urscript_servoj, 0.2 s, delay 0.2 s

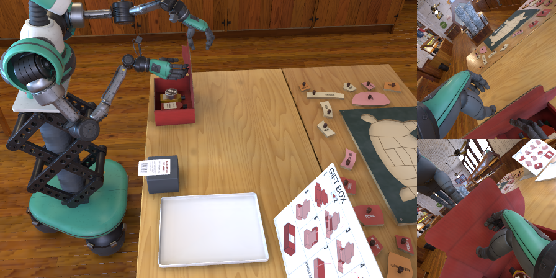R joints 27 7 -43 114 -38 -70 129, 570 7 1015, 80 54 -26, 56 -83 1, 54, tips 15 12 125, 21 82 126, 4 81 126, -12 82 121, -27 82 110. L joints 92 7 -58 66 43 -87 42, 654 -17 1103, 6 0 -100, -99 10 -6, 42, tips 15 -18 125, 21 -75 126, 4 -75 125, -13 -76 122, -27 -78 109. Torso joints 245. Base. Camera 518 -1470 1892, 8 74 -66, 99 -12 -1
servoj([0.4717, 0.1220, -0.7458, 1.9950, -0.6648, -1.2143, 2.2443]) # right
rq_move(111) # right
set_thumb([0.015, 0.012, 0.125]) # right
set_index([0.021, 0.082, 0.126]) # right
set_middle([0.004, 0.081, 0.126]) # right
set_ring([-0.012, 0.082, 0.121]) # right
set_little([-0.027, 0.082, 0.110]) # right
servoj([1.6134, 0.1207, -1.0138, 1.1499, 0.7439, -1.5172, 0.7254]) # left
rq_move(143) # left
set_thumb([0.015, -0.018, 0.125]) # left
set_index([0.021, -0.075, 0.126]) # left
set_middle([0.004, -0.075, 0.125]) # left
set_ring([-0.013, -0.076, 0.122]) # left
set_little([-0.027, -0.078, 0.109]) # left
set_torso([0.245])
set_base([0.000, 0.000, 0.0000])

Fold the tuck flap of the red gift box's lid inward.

servoj([0.4816, 0.1305, -0.7319, 1.9872, -0.6443, -1.2054, 2.2410]) # right
rq_move(150) # right
set_thumb([0.015, 0.023, 0.124]) # right
set_index([0.021, 0.071, 0.125]) # right
set_middle([0.004, 0.077, 0.125]) # right
set_ring([-0.013, 0.076, 0.121]) # right
set_little([-0.027, 0.078, 0.110]) # right
servoj([1.5263, 0.2175, -1.0091, 1.4504, 0.7316, -1.6418, 0.8562]) # left
set_index([0.021, -0.074, 0.125]) # left
set_middle([0.004, -0.076, 0.125]) # left
set_ring([-0.013, -0.075, 0.122]) # left
set_little([-0.028, -0.078, 0.109]) # left
